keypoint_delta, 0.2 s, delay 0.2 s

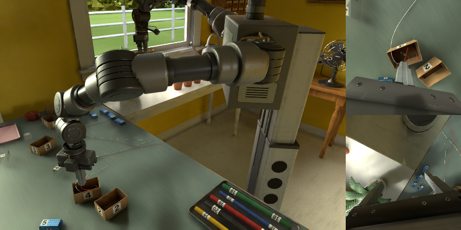R -161 313 1319, 0 100 0, -10 0 -100, 110. L -305 576 623, 0 100 0, 99 0 -17, 0. Base. Camera 654, 0 46 89, 100 -1 0

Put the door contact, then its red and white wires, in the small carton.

R500500500 L492512508497500492503500507 B500500500
